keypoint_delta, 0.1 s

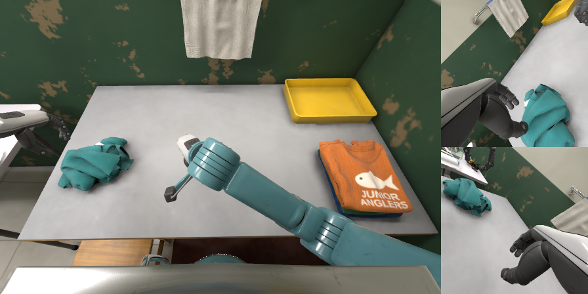R -78 463 259, -4 99 9, -44 -10 89, 37, tips 15 21 125, 21 73 126, 4 73 126. L -437 423 295, 0 100 0, -32 0 -95, 39, tips 15 -20 124, 21 -73 126, 4 -75 125. Base. Head 0 56. Camera 596, 0 83 56, 100 0 0

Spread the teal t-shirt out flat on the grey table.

R500500500498500504502500496t500499500i500500500m500501500 L528507516495499498506499503t500500501i500499499m500500500 B500500500
